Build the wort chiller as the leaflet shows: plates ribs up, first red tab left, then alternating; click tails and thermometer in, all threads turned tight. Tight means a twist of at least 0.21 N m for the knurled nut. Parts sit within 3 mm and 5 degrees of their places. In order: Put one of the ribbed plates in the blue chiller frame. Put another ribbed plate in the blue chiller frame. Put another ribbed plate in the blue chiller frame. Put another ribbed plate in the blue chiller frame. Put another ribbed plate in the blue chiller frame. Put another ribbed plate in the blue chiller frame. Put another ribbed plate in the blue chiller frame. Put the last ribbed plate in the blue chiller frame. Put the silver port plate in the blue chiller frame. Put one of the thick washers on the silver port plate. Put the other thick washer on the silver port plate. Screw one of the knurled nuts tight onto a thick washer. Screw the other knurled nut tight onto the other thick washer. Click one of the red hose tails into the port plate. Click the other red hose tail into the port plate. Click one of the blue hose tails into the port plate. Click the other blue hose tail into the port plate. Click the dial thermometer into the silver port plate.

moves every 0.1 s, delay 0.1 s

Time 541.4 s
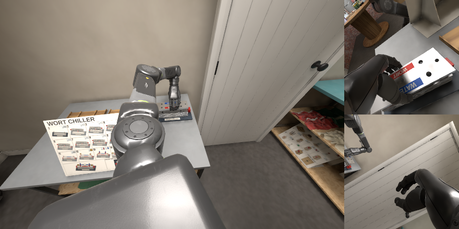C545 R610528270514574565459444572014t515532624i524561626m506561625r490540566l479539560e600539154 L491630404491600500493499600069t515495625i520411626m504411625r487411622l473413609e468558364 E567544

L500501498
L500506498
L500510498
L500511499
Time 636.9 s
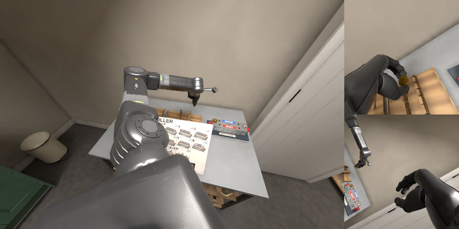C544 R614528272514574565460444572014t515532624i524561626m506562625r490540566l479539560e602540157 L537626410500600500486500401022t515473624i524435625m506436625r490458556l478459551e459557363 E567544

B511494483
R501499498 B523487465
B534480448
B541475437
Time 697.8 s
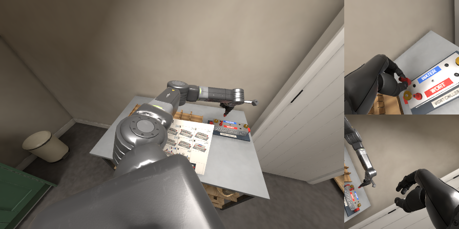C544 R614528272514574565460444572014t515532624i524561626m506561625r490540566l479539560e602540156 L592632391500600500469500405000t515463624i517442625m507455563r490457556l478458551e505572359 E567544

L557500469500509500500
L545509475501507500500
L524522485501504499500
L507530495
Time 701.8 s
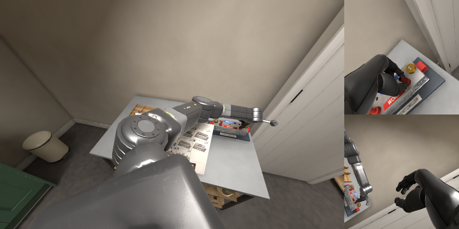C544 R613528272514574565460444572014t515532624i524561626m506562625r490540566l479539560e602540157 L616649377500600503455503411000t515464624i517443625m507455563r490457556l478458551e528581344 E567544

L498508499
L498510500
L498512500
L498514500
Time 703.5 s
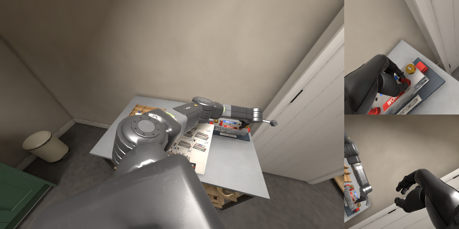C544 R614528272514574565460444572014t515532624i524561626m506562625r490540566l479539560e602540157 L616649378500600504455503411001t514466625i516444625m507455563r490457556l478458551e528582344 E567544

hold
hold
hold
L499498499500500500500
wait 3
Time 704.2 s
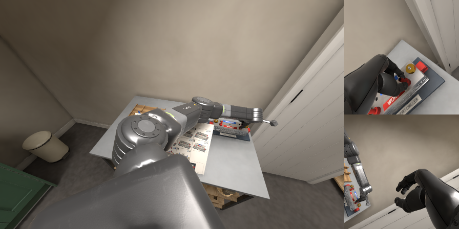C544 R613528272514574565460444572014t515532624i524561626m506562625r490540566l479539560e601540157 L616649377500600503455503411000t514465625i516443625m507455563r490457556l478458551e528582344 E567544

Lt502488496i502509497
Lt500498500i500502500
Lt500501500i500499500
Lt500501500i500499500
L499499500t500501499i500498499
Lt500502500i499497500
Lt500505499i499494500m500501503r500502502l500501502
Lm500500504r500501504l500501503
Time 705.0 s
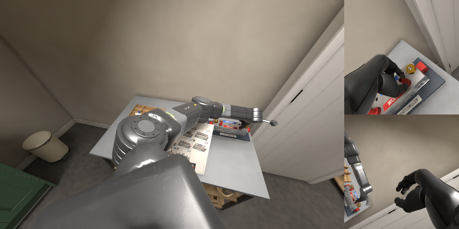C544 R613528272514574565460444572014t515532624i524561626m506561625r490540566l479539560e601540157 L616649377500600503455503411005t514468625i516440625m507455563r490457556l478458551e528582344 E567544

Lt501502500m500502506r500503505l501502506
Lm500500506r500501506l500501504
L499495499r500500504l500500503
L500484500m499499504r500500504l500500502
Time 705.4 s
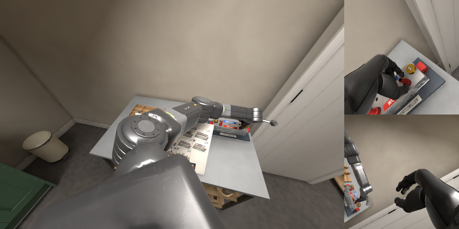C544 R613528272514574565460444572014t515532624i524561626m506561625r490540566l479539560e601540157 L616649377500600503455503411010t515472624i515435625m507457569r490460561l478460556e528582344 E567544

L495472502500498499500r500500502
L481467505500495499500m500500502r500500502
L462472509500490500500m500500502l501500501
L444485514500486500500r500500501
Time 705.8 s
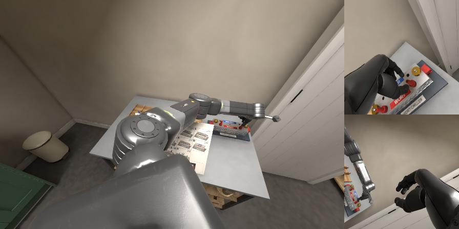C544 R613528272514574565460444572014t515532624i524561626m506561625r490540566l479539560e601540157 L613641378501600504458504409010t515471625i515435625m506456573r490460565l478460558e523579348 E567544

L434498516499483500500e452496525
L430504517499482500500l500501501e450494522
L430505517499481500500
L430504517499481500500
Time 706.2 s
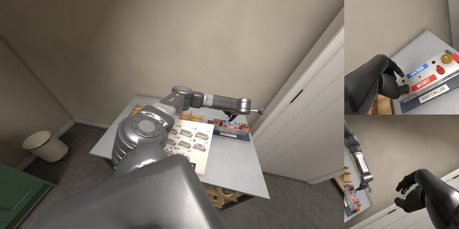C544 R613528272514574565460444572014t515532624i524561626m506561625r490540566l479539560e602540157 L590638384501600504478504402010t515471625i515435625m506457574r490460566l479460559e505576358 E567544

L429504516499481501500
L429503516499481501500
L430503516499481500500
L430504517499481500500
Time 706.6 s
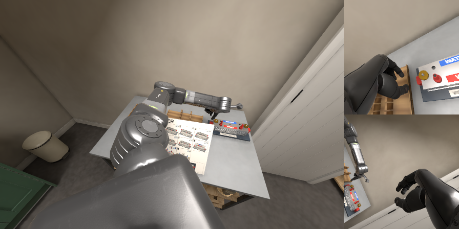C544 R614528272514574565460444572014t515532624i524561626m506562625r490540566l479539560e602540157 L562639391500600503504503400010t515471625i515435625m506457574r490460566l478461560e485573363 E567544

L430504517499482500500
L431503516499482501500
L431502516500482501500
L431503516500481500500
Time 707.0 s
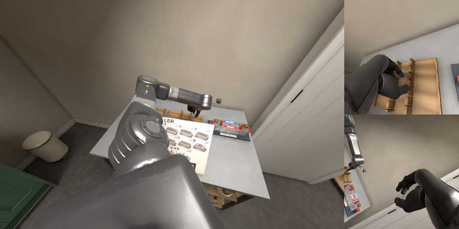C544 R614528272514574565460444572014t515532624i524561626m506561625r490540566l479539560e602540157 L534641398500600502529502404010t515471625i515435625m506457574r490460566l478461560e467566363 E567544

L431503516500482500500
L430503516499482500500
L432502516499482500500
L431502517499481500500
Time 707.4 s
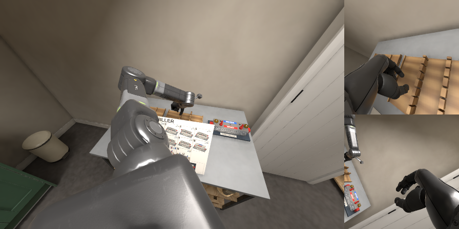C544 R614528272514574565459444572014t515532624i524561626m506561625r490540566l479539560e602540157 L507643405500600502552501415010t515471625i515435625m506457574r490460566l478461560e454556361 E567544

L432503516500481500500
L431502516500482500500
L432502516500482500500e488487494
L431502517500481500500e489491494
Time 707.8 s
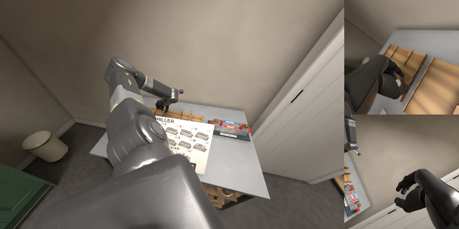C544 R614528272514574565459444572014t515532624i524561626m506561625r490540566l479539560e602540157 L479645411500600501573500431010t515471625i515435625m506457574r490460566l478461560e447547358 E567544

L433503516500482500500
L431503516499482500500
L433503516499482500500
L436504515500483500500
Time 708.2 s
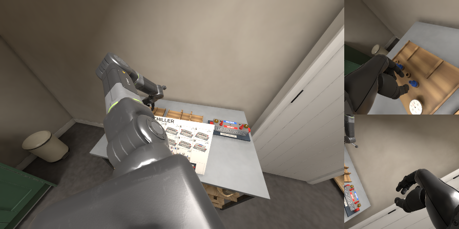C544 R614528272514574565459444572014t515532624i524561626m506561625r490540566l479539560e602540156 L451647418501600500588499452010t515471625i515435625m506457574r490460566l478461560e444544356 E567544

L448508512500486501500
L467515508500491501500
L488517503
L497511500
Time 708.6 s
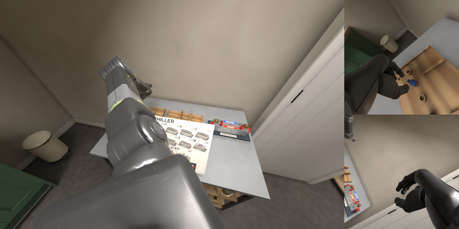C544 R614528272514574565459444572014t515532624i524561626m506561625r490540566l479539560e603540156 L430651424501600500596499470010t515471625i515435625m506457574r490460566l478461560e447549358 E567544

hold
hold
hold
hold
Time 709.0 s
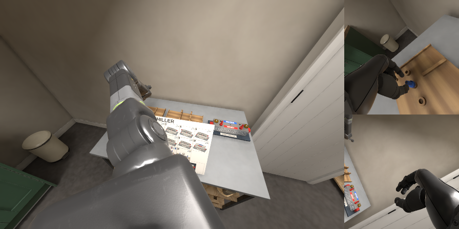C544 R614528272514574565459444572014t515532624i524561626m506562625r490540566l479539560e602540156 L429654424501600500596499471010t515471625i515435625m506457574r490460566l478461560e448551358 E567544

hold
L502499499
L503499498
hold
hold
